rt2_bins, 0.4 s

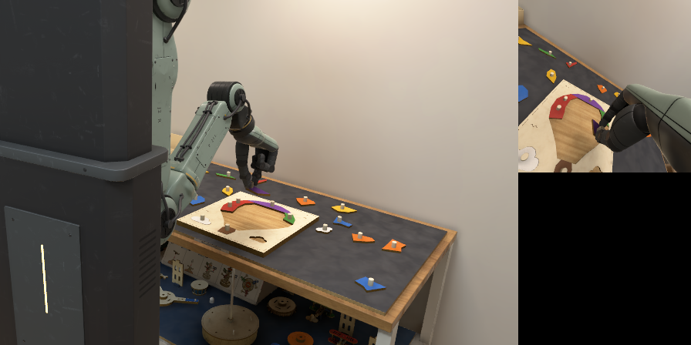R 475 -55 148, 0 -1 -100, 93 -37 1, 0, tips 20 42 148, 22 69 150, 8 54 78, -13 51 69. Base. Camera -655 -477 579, 89 32 -32, 36 -93 8

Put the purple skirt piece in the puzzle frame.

0 111 157 135 127 129 174 255 128 128 128 128 128 128 128 128 128 128 128 128 128 128 128
